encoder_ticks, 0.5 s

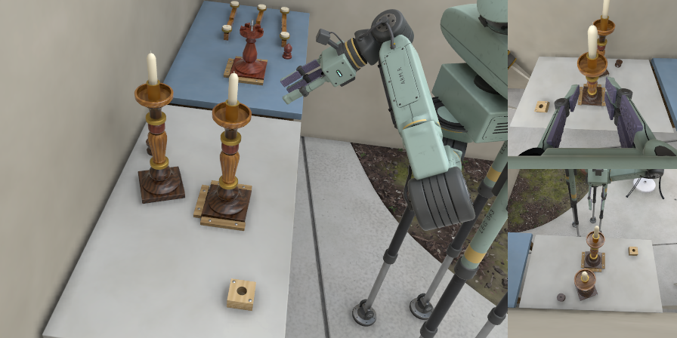R joints -59 107 35 136 83 95 -69, 577 -108 399, 72 -22 -66, -29 -96 0, 43. Torso joints 603. Camera 893 771 978, -20 -72 -66, -98 21 7
1378,3267,2445,3599,2997,3127,1265,43,603

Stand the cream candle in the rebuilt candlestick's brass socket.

done
